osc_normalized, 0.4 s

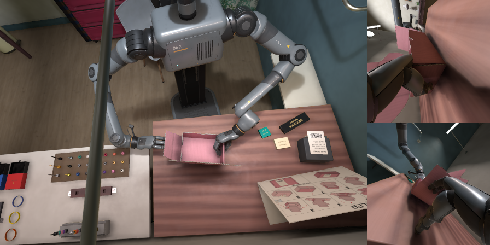R 401 -247 855, 20 65 -73, 24 69 68, 96, tips 17 -13 122, 29 106 123, 6 106 125, -18 107 121. L 504 42 827, 62 -25 -74, 24 96 -13, 4, tips 13 -37 122, 24 -56 124, 6 -58 124, -14 -60 120. Base. Camera 692 -101 1858, -35 -2 -94, 22 97 -10

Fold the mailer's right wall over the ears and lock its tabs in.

[0.004, 0.024, 0.007, 0.026, -0.013, 0.000, -1.00, 0.000, 0.000, 0.000, -0.004, -0.008, 0.009, 0.000, 0.000, 0.000, 0.000, 0.000, 0.000, 0.001, -0.006, 0.009, 0.176, -0.051, 0.004, 1.00, -0.008, 0.006, 0.001, 0.000, 0.000, 0.000, 0.000, 0.000, 0.000, 0.001, 0.010, 0.001, 0.000, 0.000, 0.000]
